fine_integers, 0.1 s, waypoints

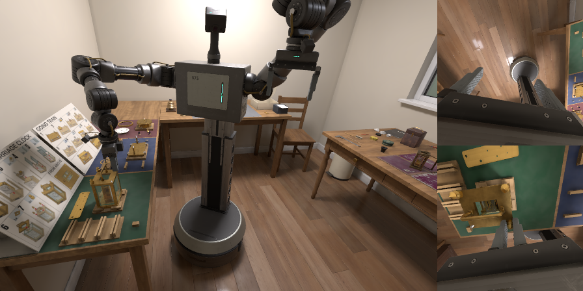R 527 -259 153, 0 2 -100, -80 -59 -1, 13. L 425 375 513, 0 0 -100, 0 -100 0, 110. Base. Camera 1091 357 647, -85 -25 -46, -31 95 5
52681,-25901,15268,-27936,14081,147,1293,42465,37518,51336,31409,3,6,11000,0,0,0

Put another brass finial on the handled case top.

52677,-25908,15192,-20409,23838,234,334,42519,37518,51335,31410,5,7,11000,-70,0,0
